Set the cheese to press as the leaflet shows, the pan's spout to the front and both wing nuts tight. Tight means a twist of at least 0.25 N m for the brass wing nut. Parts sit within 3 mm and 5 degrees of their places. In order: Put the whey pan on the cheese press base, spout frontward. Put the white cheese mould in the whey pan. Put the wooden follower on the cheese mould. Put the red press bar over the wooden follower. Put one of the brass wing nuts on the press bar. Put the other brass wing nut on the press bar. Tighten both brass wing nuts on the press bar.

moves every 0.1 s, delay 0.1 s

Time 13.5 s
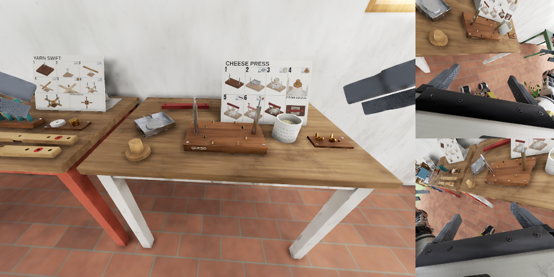C536 R548524297440562551579537549110e622544245 L438525297561567542578458453110e371548251 E510536

hold
B496500505
B486500519
B472499537
R498499498 L498499497 B461498553
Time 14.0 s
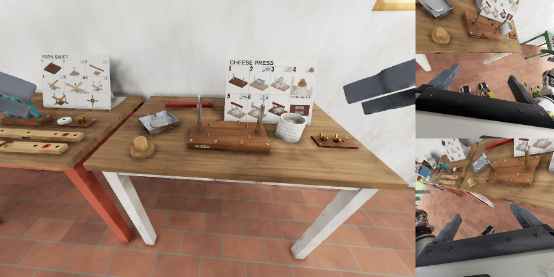C537 R548525297440562550579537549110e622544244 L438525296561567542578458453110e371548250 E510536

B454497562
B453497563
B456498558
B465499547
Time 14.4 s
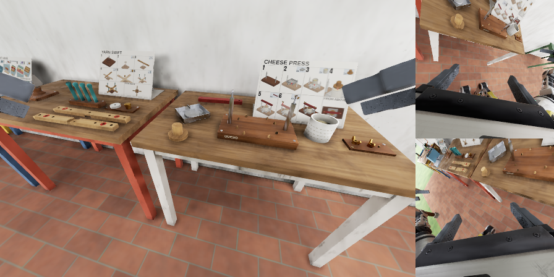C536 R548524297440562550579537549110e622544245 L438525296562567542578458453110e371548251 E510536

B478499531
L501501502 B493499514
R502501502 L502501503 B509500510
B526501521
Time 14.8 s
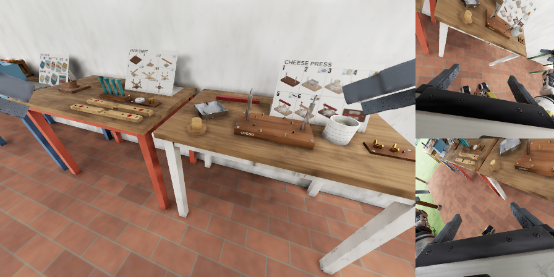C536 R548524297440562551579537549110e622544245 L438525297562566542578458453110e371548251 E510536

B540502537
B551502548
B556502553
L499500500 B556503554
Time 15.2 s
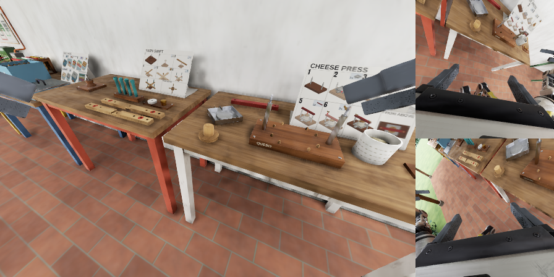C536 R548524297440562550579537549110e622544245 L438525297561567542578458453110e371548251 E510536

B551503549
L499500499 B541502540
B527501526
B512500510
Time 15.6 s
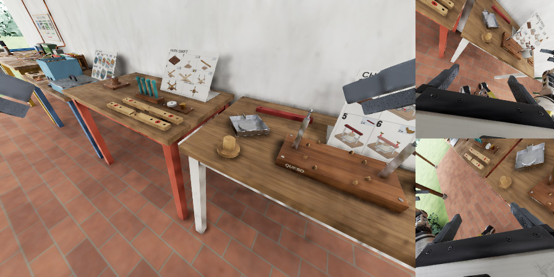C537 R548525297440562550579537549110e622544244 L438525296562567542578458453110e371548250 E510536

L501499498 B508500493
L501499499 B517499477
B532499462
R502501503 L501501504 B546498448
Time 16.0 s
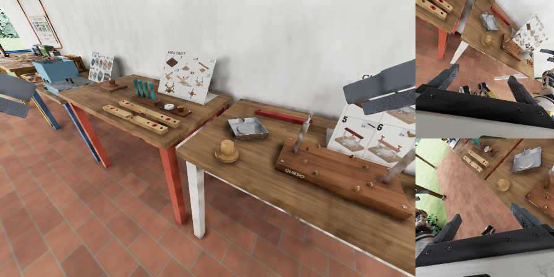C536 R548524297440562551579537549110e623544245 L438525297562567542578458453110e371548251 E510536

L501501502 B556497438
R501501500 B561496431
B563496429
L501500500 B561496430
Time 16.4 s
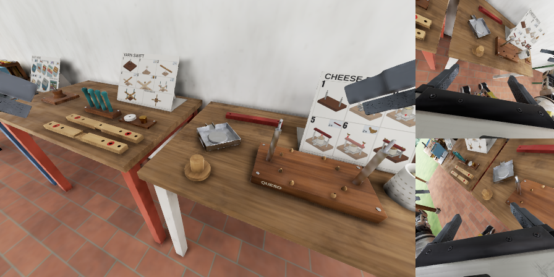C536 R548524297440562551579537549110e623544244 L438525297562567542578458453110e371548251 E510536

B556497436
B547498445
R500499499 B536498458
L499499498 B523499473
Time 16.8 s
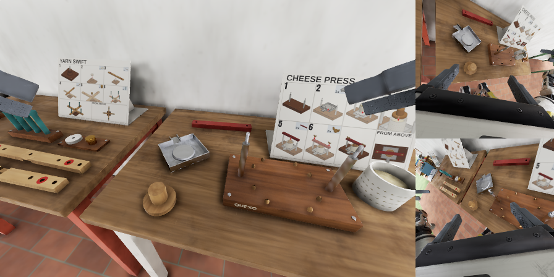C536 R548524297440562550579537549110e623544244 L438525297561567542578458453110e371548250 E510536

B510500489
R498499499 L498499497
hold
hold
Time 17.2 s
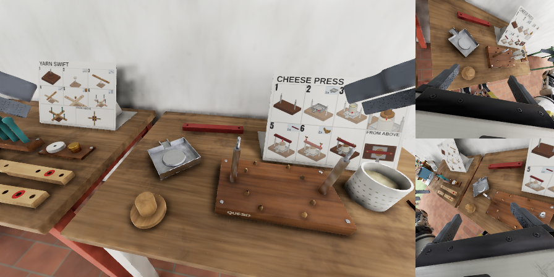C536 R548524297440562550579537549110e623544245 L438525296562567542578458453110e371548251 E510536

hold
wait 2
E492503
E471511
E448521
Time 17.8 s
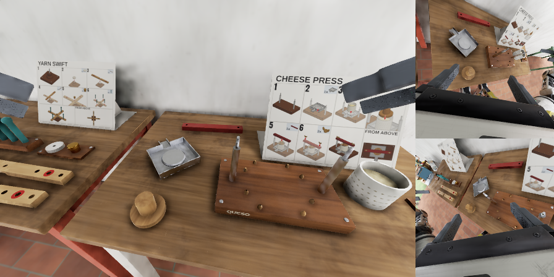C537 R546524299438562548577537552110e622544249 L435524294560567544579458456110e370548247 E508537

E437525
E449521
hold
hold
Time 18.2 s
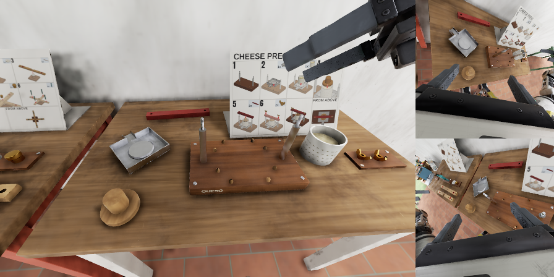C542 R528522308429562534564537567110e614542277 L422522280549567556587458474110e369546218 E495542

hold
hold
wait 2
R508505504501502498500 L503503509504509499460
R518510509501505495500 L507506520510519499460
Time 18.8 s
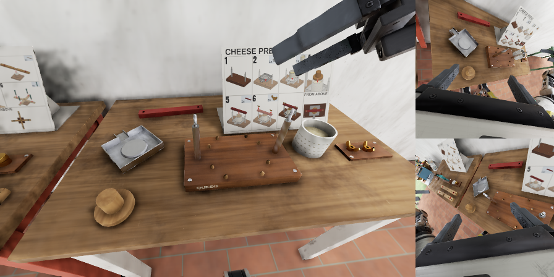C543 R528522309429562533563537568110e614542277 L421522279549566557587458474109e369546217 E494543

R529517514501508492500 L513509528519529501460
R537521518502510489500 L516511530528535503460
R542523519502511488500 L517511530535535504460
R542523519501511488500 L515510530538531504500
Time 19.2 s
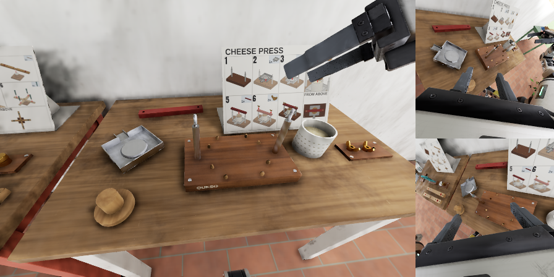C543 R541529315442569542575526561110e620541267 L427526290571551548566475429028e370551217 E494543

R541522519501511488500 L514511529541525505500
R540522518500511488500 L513513530542521505500e501506506
R536520515500509490500 L511514529538517505500
R529516513500507492500 L508516528530512505500
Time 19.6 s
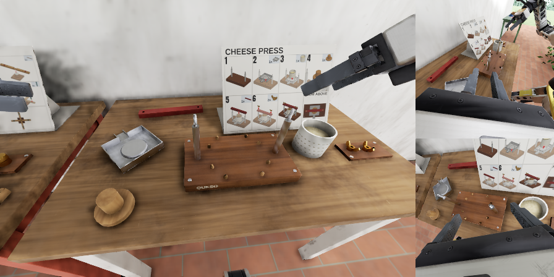C543 R558539323462577550587512548110e624538256 L433532303585530543535528411028e370552220 E494543

R525512511500507493500 L507516526525508504500e498493511
R522511509499506494500 L507516525521507503500
R516509506499505495500 L506515522512506503500e499495519
R510506505500503497500 L505513521503505503500e502503526
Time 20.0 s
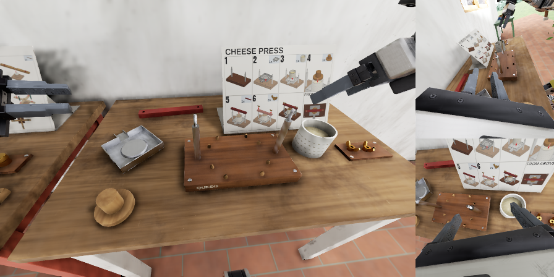C543 R568544327474581553592504540110e625537253 L436539314590520540522558422028e369550227 E494543

R508504504500502498500 L505513520498504503500
R508504503500502498500 L507515519497504502500
R506503502500502498500 L508518522493504504500
L511522530485504507500
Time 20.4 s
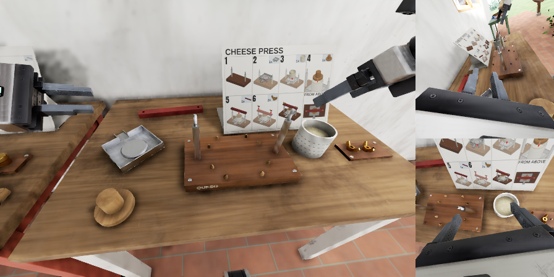C543 R572546329478582554593501537110e625536252 L439545322591524533515557419028e373556240 E494543

L514526536478504512500
R500501501 L515530540473503518500
L513532542472502524500
L509536542476503531500
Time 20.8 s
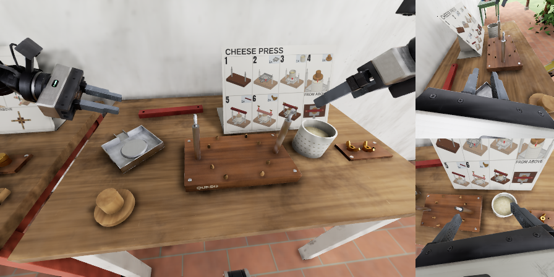C543 R572546329479582554593500536110e625536252 L444556338585551515500528404028e385554268 E494543

L504538539482506536500
L496541535494515539500
L489544530505526539500
L484543525511534536500
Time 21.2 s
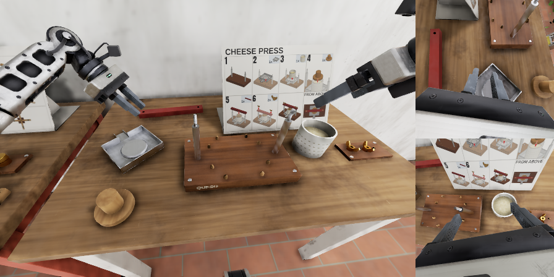C543 R572547329479582554593500536110e625536252 L445573354548588492476504403028e409540290 E494543

L483538520514535530500
L487529514513528524500
L491521508510518518500
L495511504506508510500
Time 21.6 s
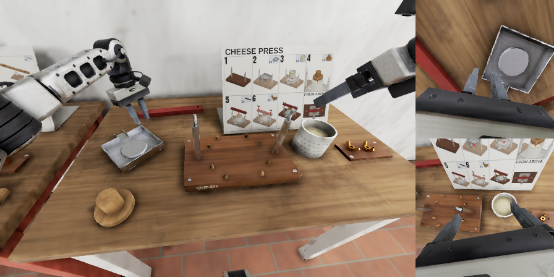C543 R572546329479582554593500536110e625536252 L439587361505600497436501423028e416539293 E494543

hold
L500501500500500500500
L501501500
hold
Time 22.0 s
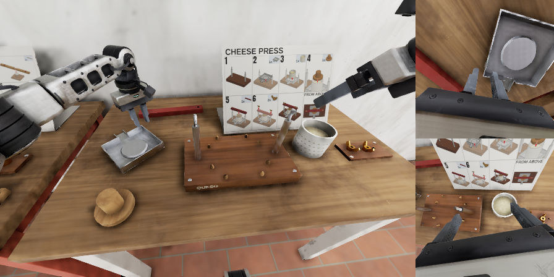C543 R572546329479582554593500536110e625536252 L438589362500600500433500426028e415540293 E494543

hold
hold
hold
L500507499
L500514498
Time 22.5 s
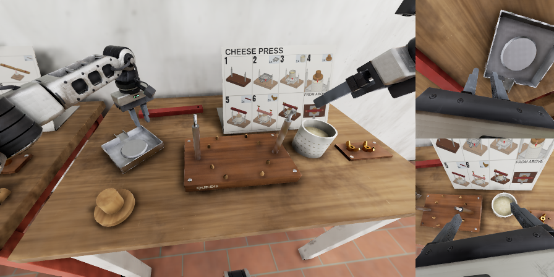C543 R572546329479582554593500536110e625536252 L438590361500600500433500426028e415540293 E494543

L500519499
L500519500
L500516500
L500511500
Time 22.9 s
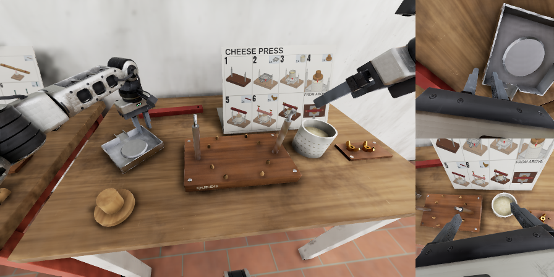C543 R572546329479582554593500536110e625536252 L438597361500600500433500426028e415544293 E494543

L500506500
hold
L500500500
L500500500500501500472
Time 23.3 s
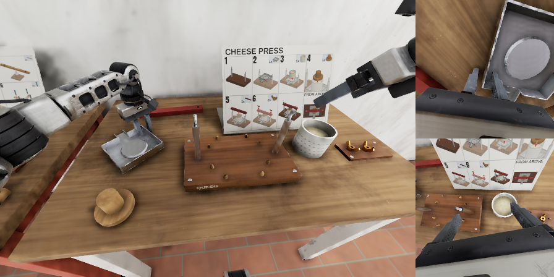C543 R572546329479582554593500536110e625536252 L438599361500600500433500426028e415545293 E494543

hold
L500500500500500500500
hold
L500498500
L500492500
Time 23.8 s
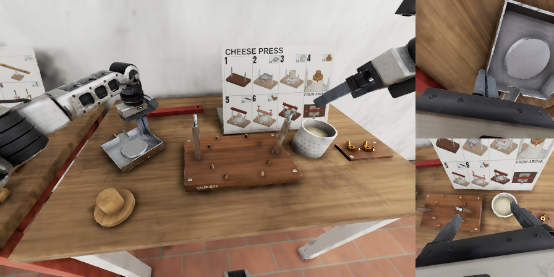C543 R572546329479582554593500536110e625536252 L438599361500600500433500426002e415545293 E494543

L500484500
L500480499
L500482499
L500489500
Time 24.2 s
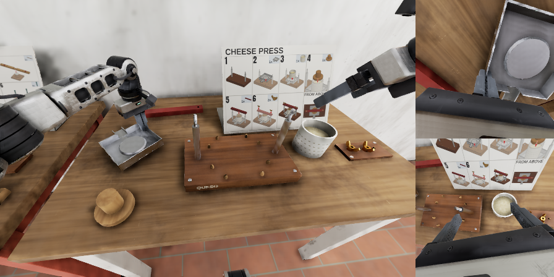C543 R572546329479582554593500536110e625536252 L438593361500600501433501426002e414542293 E494543

L500495500498500500500
hold
L501499499
hold
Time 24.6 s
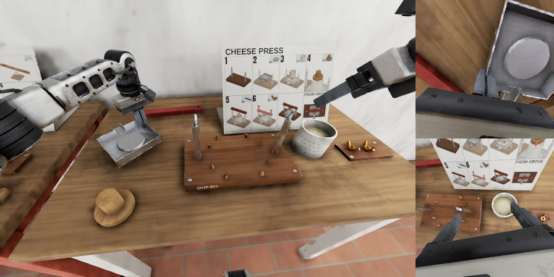C543 R572546329479582554593500536110e625536252 L438591361500600500433500426002e415541293 E494543

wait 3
L500499499
hold
hold
L502491492499498500500
L505484484499494500500
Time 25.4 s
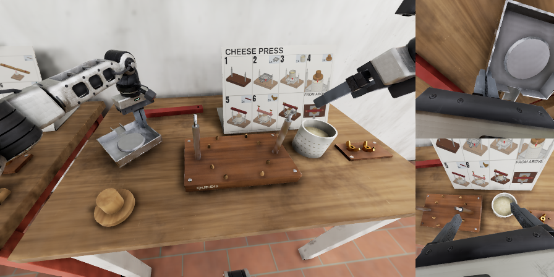C543 R572546329479582554593500536110e625536252 L438591361500600500433500426002e414541292 E494543

L510480471499489500500
L515482458499485500500
L518484450499481500500
L521486448499479500500
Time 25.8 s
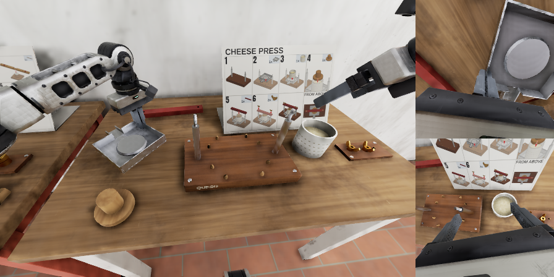C543 R572546329479582554593500536110e625536252 L443584347500600500447500415002e402541286 E494543

L524488448498478500500e482494488
L526489448498476500500e485490490
L528490449498474500500e492486495
L531492452498472500500e500488501
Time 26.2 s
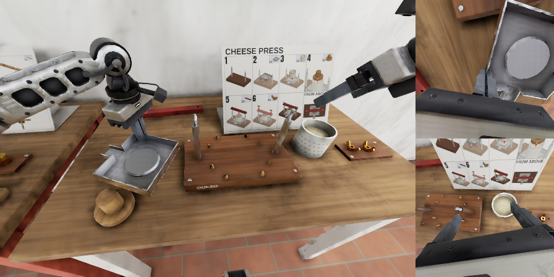C543 R572546329479582554593500536110e625536252 L453579325500600501479501402002e396537282 E494543

L534493458498471499500e506492505
L535494464498470499500
L535494472499469499500
L535497479499469500500
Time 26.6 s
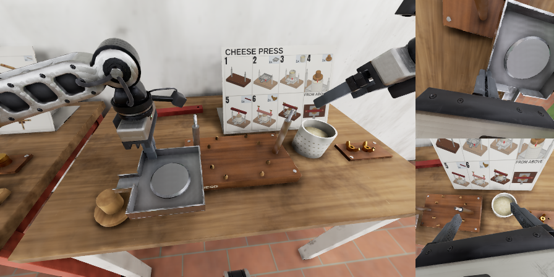C543 R572547329479582554593500536110e626536251 L467577309500600500522500403002e401535286 E494543

L534498487499469500500
L533498493499469499500
L532499498499469499500
L530500501499469499500
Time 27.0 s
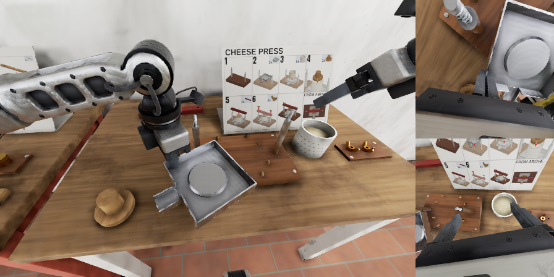C543 R572547329479582554593500536110e625536251 L481576304499600500563501423002e413534293 E494543

L529502504500469499500
L527503507500469499500
L526505509500469499500
L525508510500469499500
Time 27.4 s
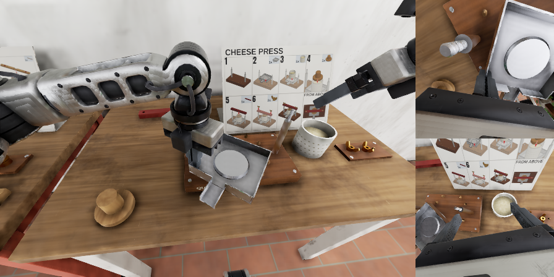C543 R572547329479582554593500536110e625536251 L493578306498600499591501459002e424534296 E494543

L522511510500470499500
L519513511501473499500
L514512509501479499500
L509510506500485499500
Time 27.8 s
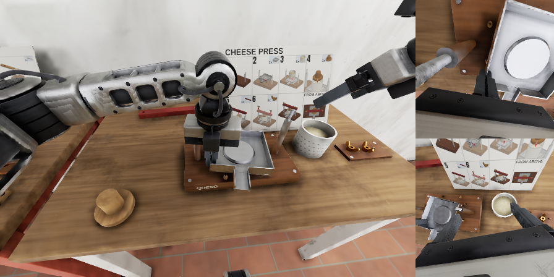C543 R572547329479582554593500536110e625536251 L502583310498600499600502500002e432536298 E494543

L504505504501492499500
hold
hold
hold
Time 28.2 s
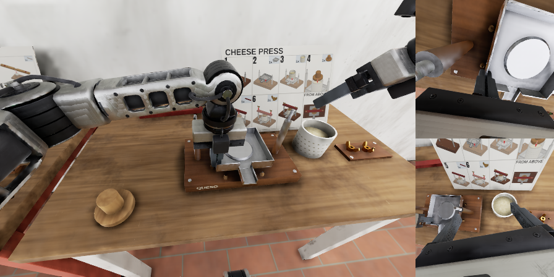C543 R572547329479582554593500536110e625536251 L503585312499600499599502510002e433537298 E494543

L500499500501500498500
hold
hold
hold
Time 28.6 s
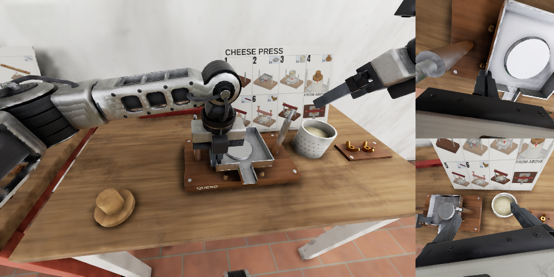C543 R572547329479582554593500536110e625536251 L503585312500600499599500511002e433537298 E494543

L500502500
L500505500502501499500
L500508500
L500508500
L500509500
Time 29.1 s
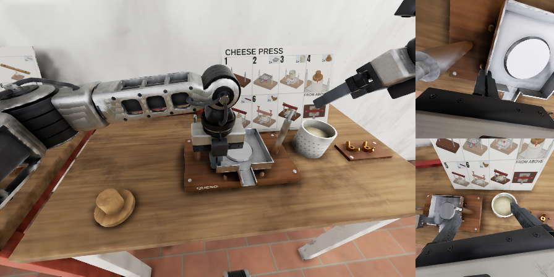C543 R572547329479582554593500536110e626536251 L503588311500600501600500510002e432538298 E494543

L500508500
hold
hold
hold
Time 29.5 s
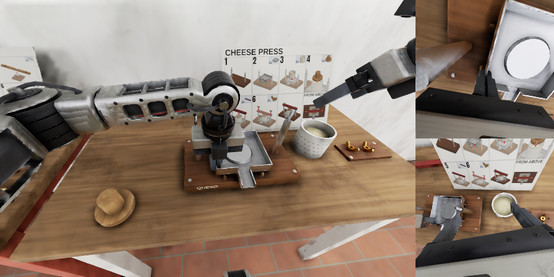C543 R572547329479582554593500536110e626536252 L503589312500600501600500510002e432539298 E494543

R500500500
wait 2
L500499500
L500493500
L500487500
L500485500
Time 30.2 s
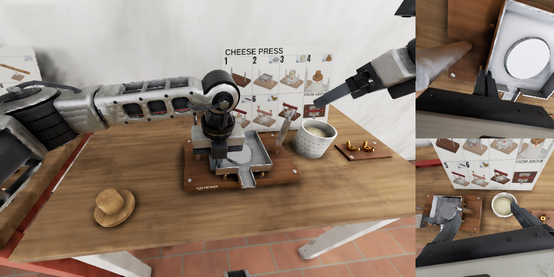C543 R572547329479582554593500536110e626536251 L503587311500600501600500510002e432537298 E494543

L500490500
hold
hold
hold
